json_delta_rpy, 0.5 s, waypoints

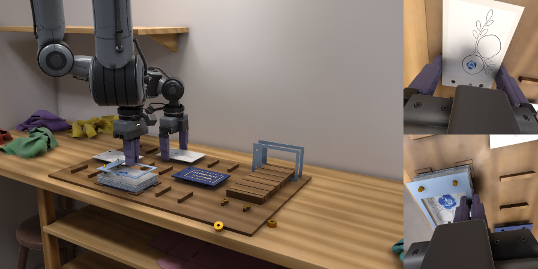R 192 87 61, -1 -2 -100, 89 46 -2, 8. L 378 191 29, 0 0 -100, -89 -46 0, 91. Base. Camera -214 -990 452, 49 83 -27, 86 -51 0

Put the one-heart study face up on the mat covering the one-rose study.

{"right": {"position": {"x": 0.8, "y": 0.8, "z": -7.8}, "rotation": {"roll": -0.2, "pitch": 0.7, "yaw": 0.0}, "grip": 0.24}, "left": {"position": {"x": 0.3, "y": -0.1, "z": 7.0}, "grip": 0.89}, "base": {"forward": -0.2, "left": -0.2, "turn_left": 0.0}}
